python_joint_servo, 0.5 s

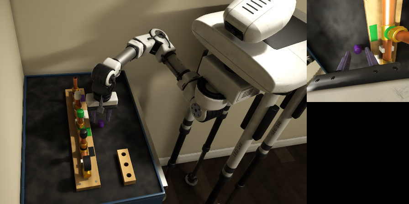R joints 91 103 -78 119 -73 93 138, 595 -200 44, 0 0 -100, 95 -31 0, 43. Torso joints 627. Base. Camera 975 502 923, -49 -54 -69, -82 55 15
arm.servo_j([1.595, 1.797, -1.367, 2.084, -1.272, 1.628, 2.406])
arm.gripper.move(0.043)
torso.move(0.627)
base.move(0.000, 0.000, 0.000)

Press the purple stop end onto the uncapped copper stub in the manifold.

arm.servo_j([1.593, 1.767, -1.428, 2.109, -1.330, 1.587, 2.418])
